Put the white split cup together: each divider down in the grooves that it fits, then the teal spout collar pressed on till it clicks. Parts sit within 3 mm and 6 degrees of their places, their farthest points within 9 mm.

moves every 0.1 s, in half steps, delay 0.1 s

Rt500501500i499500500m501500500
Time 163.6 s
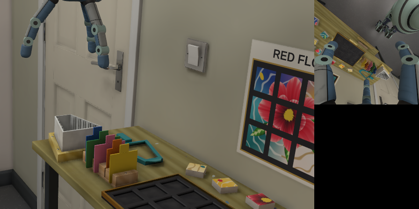C516 R467536442501600500430501571142t500418647i571541647m429541647e381484451

R503506509t500512500i490494500m510494500
R506516523500502500500
R511526541500504500500t500511499i491495499m509495499
R515536556500504500500t500507499i491495499m509495499
R518542563500504500500t500506500i490495500m510495500
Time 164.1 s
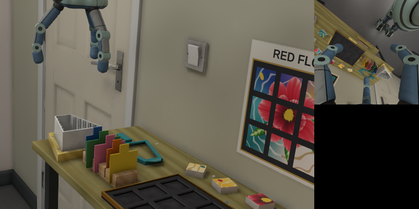C516 R469541450501600500431501573119t500432646i559534647m441534647e382484451

R518544566500504500500t500505500i490494500m510494500
R517542565500506500500t500506500i489494500m511494500
R517542565t500507500i490494500m510494500
R517544565503504499500t500508500i490494500m510494500
R518544563503506499500t500508500i490494500m510494500
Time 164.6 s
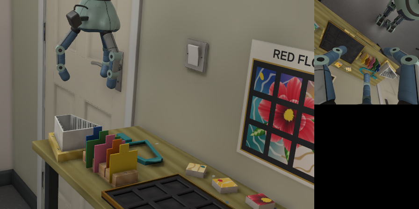C516 R474553468500600499435501576090t500442647i543525647m457525647e389485451

R518546563501506498500t500508500i490494500m510494500
R518546563501504498500t500509500i490494500m510494500
R517546565502504501500t500509500i490494500m510494500
R518546563502506501500t500512500i490494500m510494500
R517546560t500512500i489494500m511494500
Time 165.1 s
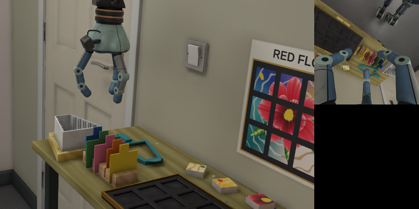C516 R478566486500600499439500579058t500456647i529517647m471517647e399488456

R516548562501504498500t500512500i489494500m511494500
R514550561501506498500t500512500i489494500m511494500
R515552559500506500500t500512500i495497500m505497500
R513550548500504500500t500512500i495497500m505497500
R511546534t500512500i497498500m503498500
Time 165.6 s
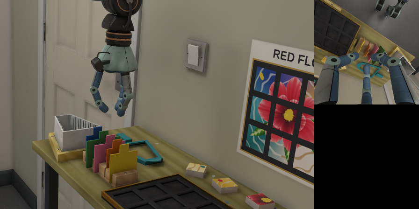C516 R483581502500600499442501582026t500476647i517510647m483510647e409493463

R505532518503502499500t500503498i493496497m507496497
R503516507t500511494i482489490m518489490
R500506500t500504498i494497497m506497497
Rt500512496i489493493m512493493
R500500500t500516493i483491488m517491488
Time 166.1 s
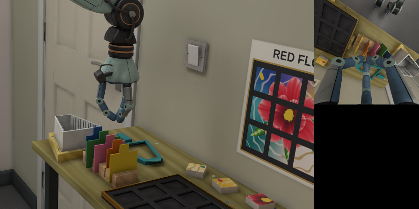C516 R483585504500600500443500582003t500486643i507503642m493503642e411494465

Rt500497503i508505504m492505504
Rt500494503i504504503m495504503
Rt500493504i509507505m491506505
Ri505504503m495504503
hold
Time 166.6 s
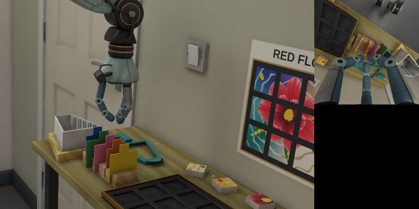C516 R483584504500600500443500582015t500484646i513507646m487507646e411494465

hold
R501508503
R501518506
R503532507
R503546509500502500500
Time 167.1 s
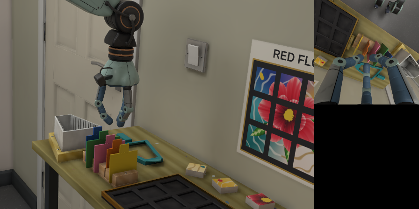C516 R484588505500600500443500582017t500483646i514508647m486508647e412495466

R502548508
R499538504
R499530502
R500524500
R500518500
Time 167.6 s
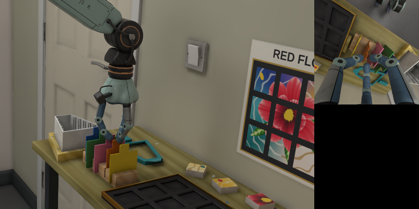C516 R484598506500600500444500583017t500483646i514508647m486508647e416498468

R500510500
R500504500
R500502500
hold
hold
hold
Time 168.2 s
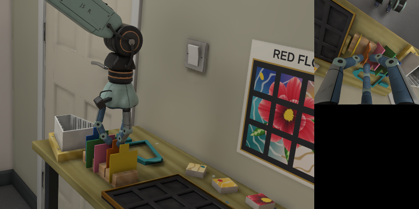C516 R484600506500600500444500583017t500483646i514508647m486508647e416498468

Rt500505500i496497500m504497500
hold
Ri496497500m504497500
Rt500505500i495497500m505497500
Ri495498500m505497500
Rt500499500i495497500m505497500
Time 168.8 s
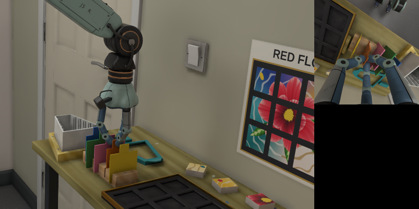C516 R484600506500600500444500583006t500489647i509505648m491505648e416498468

Rt500502499i497498498m503498498
Rt500513493i485491489m516491489
Rt500524485i475485478m526485478
Rt500529480i469481471m531481470
R500496500t500527481i471482472m530481471
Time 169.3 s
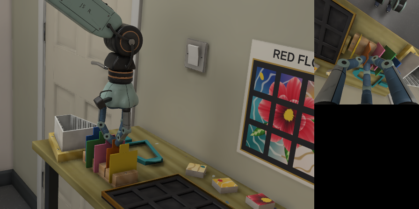C516 R484600506500600500444500583000t500491646i505504645m495504646e416498468

R500484500t500526482m529481472
R500468500i472481473
R500454500
R500442500
R500424500
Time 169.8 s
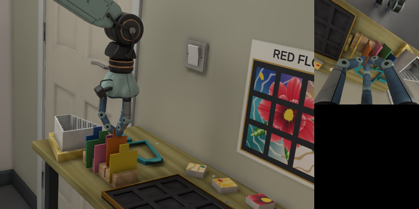C516 R484590506500600500444500583000t500491645i505504645m495504645e413496466

R498414503
R490418515501500498500
R478430529501500496500
R461444546
R448460562502500497500
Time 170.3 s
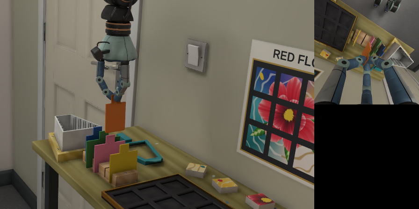C516 R479570512503600501444501583000t500491645i505504645m495504645e406492464

R440480573m528480472
R437494575502500497500
R435502577502500497500i473480474
R435508577502498497500
R435516577502498497500
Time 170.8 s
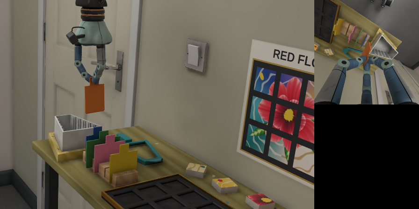C516 R462568533506600502444502583000t500491645i505503645m495504645e401491468

R437520575502500497500
R437522575504500498500
R438524574504500498500
R445526567502500497500
R454526553
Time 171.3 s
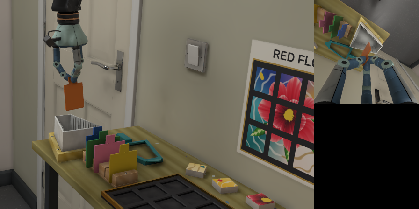C516 R445574553510599504444502583000t500491645i505503645m495504645e399494475

R472528534503500499500m527479473
R487524515
R495516504
hold
R500502500
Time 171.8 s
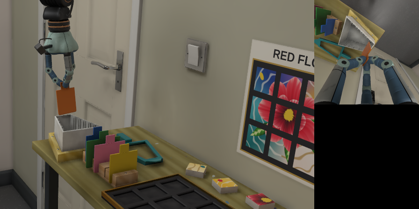C516 R440579557510599505444502583000t500491645i505503645m495503645e398495478

Ri474480475
hold
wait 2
R501504498503498502500
R499510497508496503500
R499512497
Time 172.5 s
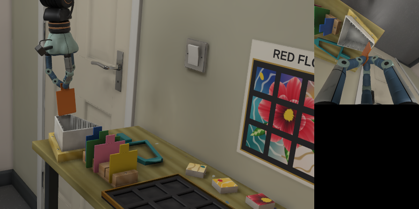C516 R441580557509599508442499582000t500491645i505503645m495503645e398495477

R499512497
R498510499499500502500
R498508499
R500508500t500527481i475479475m526479474
R502512501498500503500
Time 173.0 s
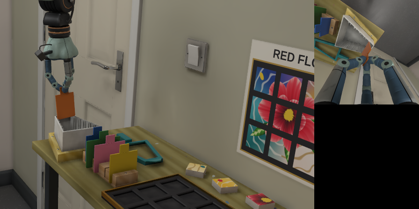C516 R440583557508599508442498582000t500491645i505503645m495503645e399495478

R508518506494500508500
R513524509491500513500
R512532508492500512500
R507538505
R502546501499500502500
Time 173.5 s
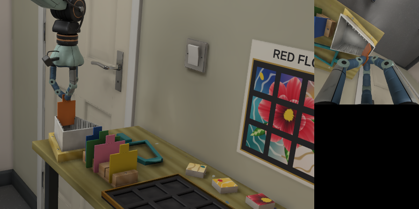C516 R442590558500600502442498582000t500491645i505503645m495503645e403500484

R500550500i476479476
R500544500
R500534500
R498520499
R498510499
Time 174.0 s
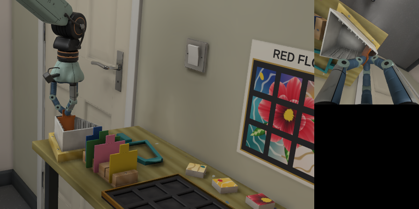C516 R442601558499600502442498582000t500491646i505503645m495503645e405503487

R500504500
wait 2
R500500500t500515492i487489490m514488489
Rt500499500i499500500m501500500
Rt500498500i502501500m498501500
R501500498t500496500i503502500m497502500
Rt500490500i510505500m490505500
R501500498t500483500i515508501m486507501
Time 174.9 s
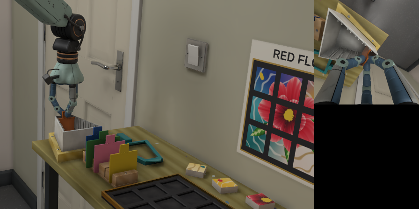C516 R442601558499600502442498582005t500487646i507505645m492505646e405503487

Rt500488501i516508501m486507501
Rt500495500i509505500
Ri504502500
hold
hold
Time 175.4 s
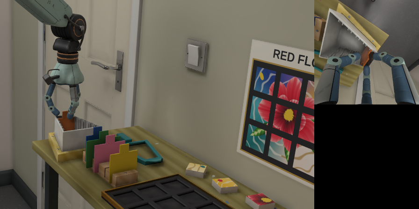C516 R443601558499600502442498582036t500474646i522513646m477513647e405503487

R500484500t500504501i496497501m505497500
R501470498i492495501
R502464497t500505500i496498500
R508468491t500506500i495497500m505497500
R524476472t500505498i495497498m505497498
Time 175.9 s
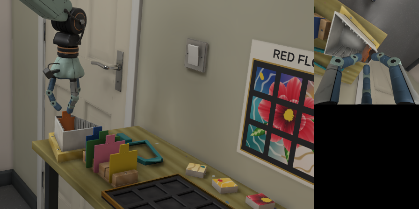C516 R443594557500600502442498582024t500480647i517510647m482510647e404501485

R540482455t500512495i485491492m515491492
R553490440498502499500t500504498i495497497m506497497
R560496430t500509496i489494494m511494494
R565498426t500498501i502501502m497502502
R562502426498500499500t500503499i495497498m504498498
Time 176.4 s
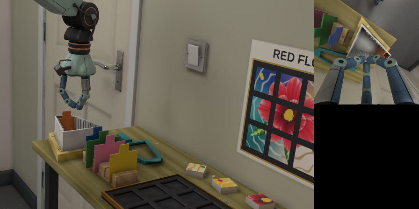C516 R458591541500600502443498582001t500490643i507503642m493504642e407497477

R559504431497502498500t500494504i508505505m493505505
R549508442t500495503m494504504
R533516462
R519524479
R508530491i501501500
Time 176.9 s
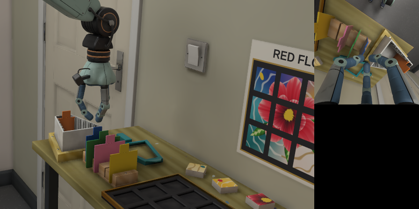C516 R469594528501600501444500583015t500484646i514508647m487508646e410497474

R501534498
R499524502
R499510502
hold
R498502499
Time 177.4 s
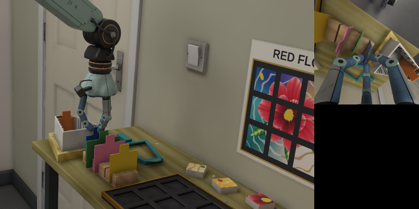C516 R470600527501600500444500583017t500484647i514508647m486508646e412499475

hold
R500500500
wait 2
Rt500505500i496497500m504497500
hold
Rt500505500i496497500m504497500
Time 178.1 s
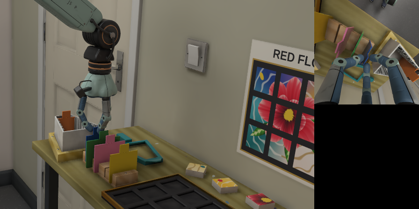C516 R469600527501600500444500583013t500486647i513507647m487507647e412499475

Rt500505500i495498500m505497500
Rt500501500i495498500m505497500
Ri499500500m505497500
Rt500502499i498499499m504497499
Rt500513494i486491491m514492490
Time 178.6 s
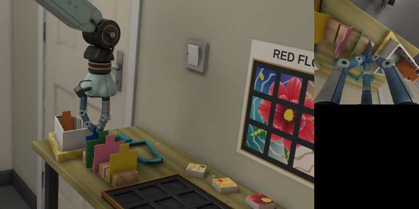C516 R469600527501600500444500583005t500488647i509506647m492505648e412499475

Rt500523487i475485480m525485479
Rt500529480i468481470m532481468
R500498500i470482472m531481470
R500484500t500527481
R500468500t500526482i470481472
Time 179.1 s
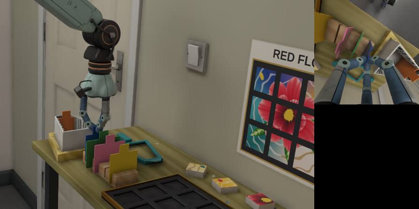C516 R469599527501600500444500583000t500492646i505505645m495505646e411498474

R499454502m530480471
R498442503
R488434514501500498500
R475434526502500497500
R457442546501500496500
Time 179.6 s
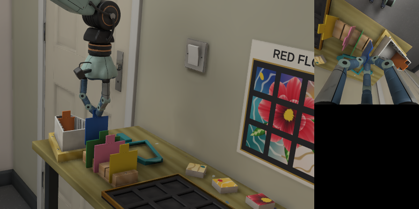C516 R467583530502600501444500583000t500492646i505504645m495504646e406495471

R441454562502500494500
R434470569503500495500
R431484569503500495500
R436496565
R445504557502500497500
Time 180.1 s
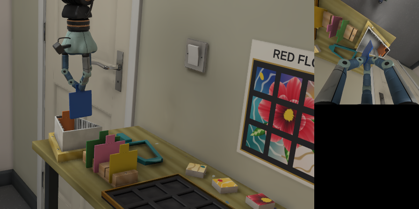C516 R451576546507600503444502583000t500492646i505504645m495504646e400494474

R465514537
R483520518
R494516505
hold
R501502498
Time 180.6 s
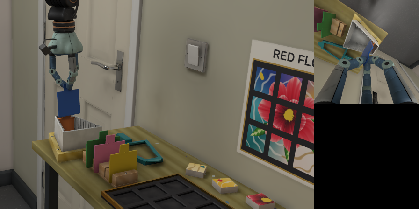C516 R444579553509600504444502583000t500492646i505504645m495504646e399495477

R501502498
hold
hold
hold
R500506500504498501500
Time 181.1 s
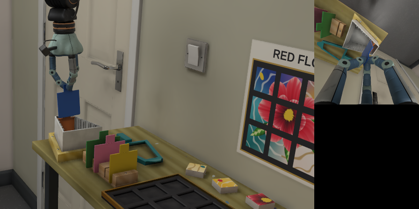C516 R444579553508600504444501583000t500492646i505504645m495504646e399495477

R503512499507498500500
R503512499506498499500
R500510500
R498508499
R497506498
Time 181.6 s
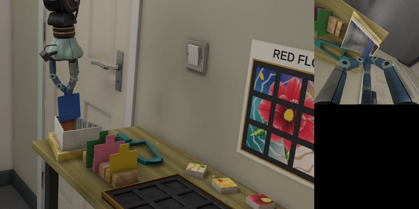C516 R444582553508599508443499582000t500492646i505504645m495504646e399494476

R498508499499500502500
R502512501498500503500
R507518505495500507500
R512524508493500510500
R510532507493500510500
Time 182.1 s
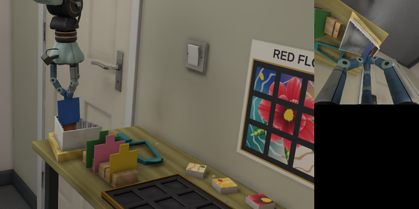C516 R445586554504600504443499582000t500492646i505504645m495504646e402497480

R505540503
R500548500499500502500
R500550500
R500542500
R500532500
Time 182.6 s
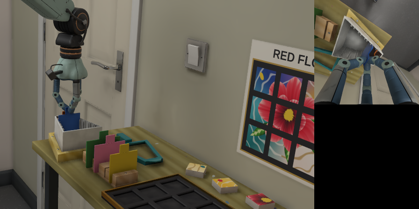C516 R446599554501600502443499582000t500492646i505504645m495504646e405501484

R500520500
R500512500
hold
hold
Rt500514492i483490488m517489487
R500502500t500501500i499500500m501500500
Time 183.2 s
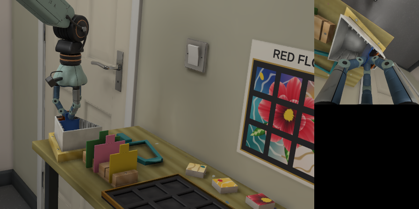C516 R446601554501600503443498582000t500491646i505505645m495504646e406501485

Rt500498500i502501500m498501500
R501502498t500496500i503502500m497502500
Rt500490500i509504500m490505500
R501502498t500482499i515507500m486507500
Rt500487500i517508501m485507500
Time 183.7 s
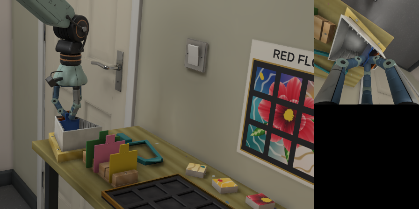C516 R446601554501600503443498582012t500484646i510508645m489508646e406501485

Rt500493500i510505501m491504500
hold
hold
R500484500t500505500i496497500m504497500
R500466500t500503499i497498499m503498499
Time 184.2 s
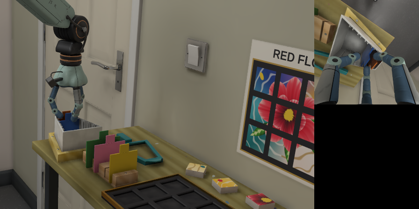C516 R446600554501600503443498582035t500474646i522513646m478513646e405501484

R503456495t500511496i486491494m514492494
R512452486t500504500i496498500m503498500
R528454466t500502501
R544458446t500500502i501501503m498501503
R556466429499500502500i500500501
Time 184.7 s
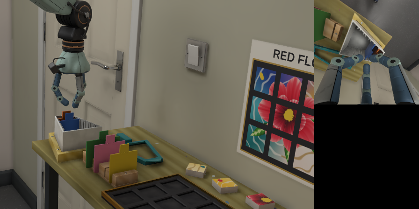C516 R450589549501600503442498582021t500481646i516509646m484509646e404497478

R558474421497502501500t500510495i487492493m513492493
R561484421t500502500i499499500m502499500
R564488420t500507497i490494495m510494495
R562494419t500497503i505503504m495503504
R562498419497500501500t500503499i495497498m505497498
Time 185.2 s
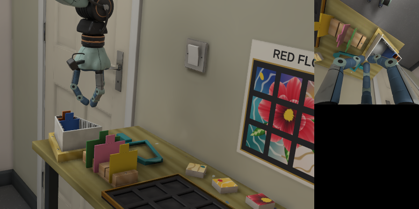C516 R467583527501600502443499582006t500487644i509505643m491505643e406494469

R562506419t500496502i506503503m494504503
R563514422
R560524422
R556534429
R540546448
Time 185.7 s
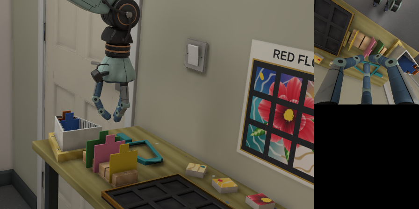C516 R484587505500600501443499582015t500484646i513507646m486508646e413496465

R524550468t500500501
R510550485
R502542497498500499500
R500526500
R500508500
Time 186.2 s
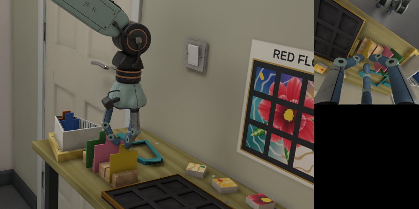C516 R489600499500600500443500582016t500484647i514508646m486508646e418499466

R499502502
hold
R500500500
hold
hold
hold
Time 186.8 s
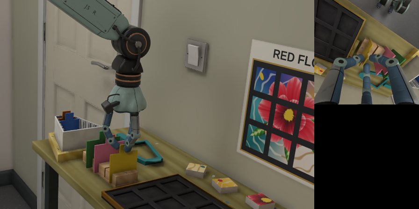C516 R489600499501600500443500582016t500484647i514508646m486508646e418499466

Rt500506500i497498501m503498501
hold
Ri496498500m504498500
Rt500506500i495497500m505497500
Rt500501500i499499500m505497500
hold
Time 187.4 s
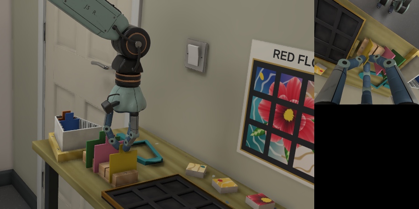C516 R489600499501600500443500582007t500490648i511506648m490506648e418499466

Rt500500499m506496499
Rt500509496i491495495m508495495
Rt500519490i478488486m520488485
Rt500528482i469482474m530482472
R500492500t500529480i469481472m531480469
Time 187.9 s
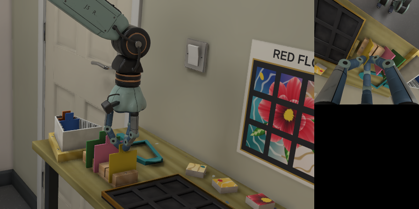C516 R489600499501600500443500582000t500492647i506505646m495505646e418499466

R500478500m530480470
R500460500i471481473m530480471
R500448500
R498436503i472481473
R494422508
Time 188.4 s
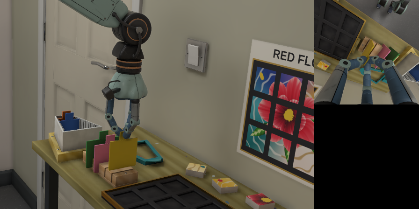C516 R489588499501600500443500582000t500492646i506505645m495505646e415496465

R483422522501500498500
R467430541
R453448558501500498500
R443466570501500498500i472480474m529479472
R437480575502500497500
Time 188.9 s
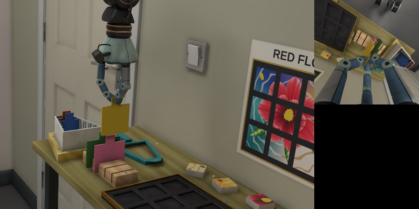C516 R479572512503600501443501582000t500492646i506505645m495505646e406492464

R434492579502500497500
R434500579
R434506579501500498500
R434512579502500497500
R434514579
